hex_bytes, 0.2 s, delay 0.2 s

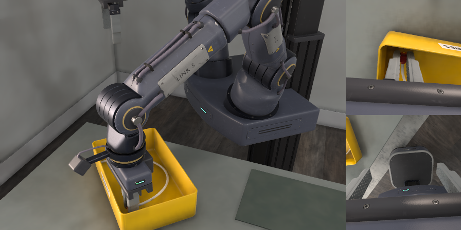R -156 314 904, 0 100 0, -34 0 94, 110. L -80 530 507, 1 100 0, -48 0 88, 10. Camera 581, 0 53 85, 100 0 0

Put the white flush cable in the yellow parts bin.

8008008008008008000007F580287A800800800FFF
